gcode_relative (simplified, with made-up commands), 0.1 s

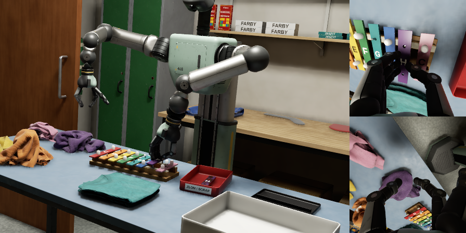R 448 -382 985, 0 0 -100, -90 43 0, 24, tips 0 -22 145, 23 102 129, 0 20 147, -23 102 129. L 518 222 878, 6 -24 -97, -24 94 -25, 9, tips 0 3 141, 23 -23 150, 0 -23 150, -23 -23 150. Base. Camera 1764 1395 1380, -73 -66 -19, -68 73 8

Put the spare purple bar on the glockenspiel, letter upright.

T2 G91 G1 X0.1 Y-0.3 Z-3.8 A0.0 B0.0 C0.0 S0.0
